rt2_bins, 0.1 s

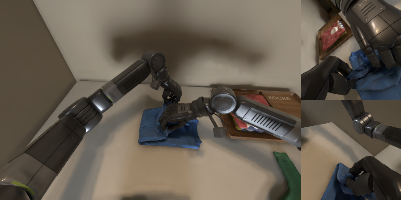R 393 -34 885, 1 22 -98, 3 98 22, 0, tips 17 45 121, 21 60 125, 4 59 125, -12 55 122, -28 56 109. L 526 -34 885, -1 15 -99, -1 99 15, 0, tips 17 -44 122, 22 -59 126, 4 -55 124, -13 -51 122, -27 -54 110. Base. Head 6 41. Camera 120 7 1331, 69 7 -72, 10 -100 -1

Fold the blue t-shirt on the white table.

0 128 119 124 130 129 128 254 128 128 128 128 128 128 128 128 128 128 127 128 128 128 128 128 119 125 131 128 128 255 128 128 128 128 128 128 128 128 128 128 128 128 128 128 128 128 128 128 128 128
